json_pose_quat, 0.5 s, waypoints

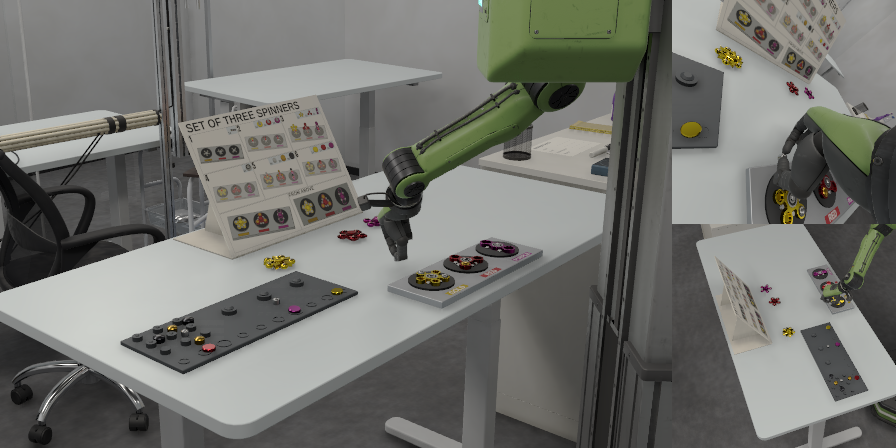R 197 -517 57, -17 -2 -98, 23 -97 -2, 2, tips 18 34 107, 18 57 108, 7 45 63, -10 43 56. Camera 283 1114 668, 2 -95 -32, -100 -2 0
{"arm": {"position": [0.197, -0.517, 0.057], "rotation": [0.002, 0.990, 0.114, -0.087], "gripper": 0.002, "thumb": [0.018, 0.034, 0.107], "index": [0.018, 0.057, 0.108], "middle": [0.007, 0.045, 0.063], "ring": [-0.010, 0.043, 0.056]}}

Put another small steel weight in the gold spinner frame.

{"arm": {"position": [0.124, -0.526, 0.039], "rotation": [0.006, 0.996, -0.006, -0.086], "gripper": 0.000, "thumb": [0.019, 0.044, 0.101], "index": [0.020, 0.047, 0.103]}}
